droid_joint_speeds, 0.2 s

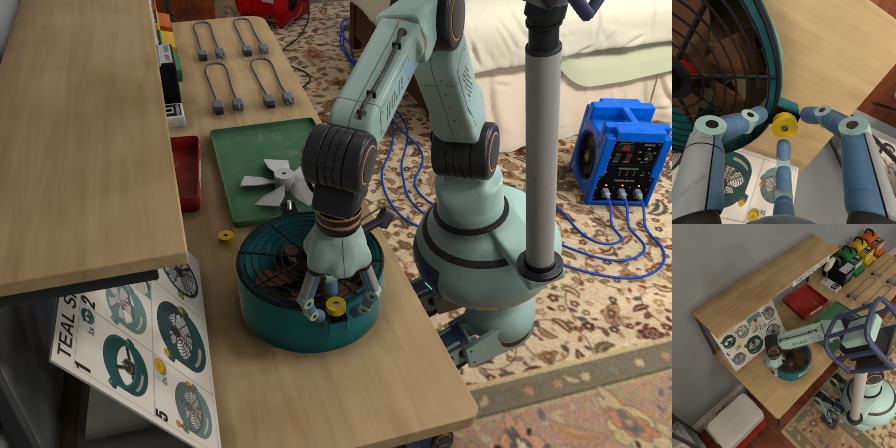R joints -50 15 83 -11 74 -33, 352 366 122, 1 -1 -100, 8 100 -1, 43, tips 0 -30 146, 25 15 146, -26 15 146. Torso joints 86. Base. Camera 529 974 772, -22 -75 -62, -96 27 1

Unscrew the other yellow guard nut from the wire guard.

[0.00, 0.00, 0.00, 0.00, 0.00, 2.20, 0.70, 0.000, 0.000, 0.000, 0.000, 0.000, 0.000, 0.000, 0.000, 0.000, 0.000, 0.000, 0.000, 0.00]
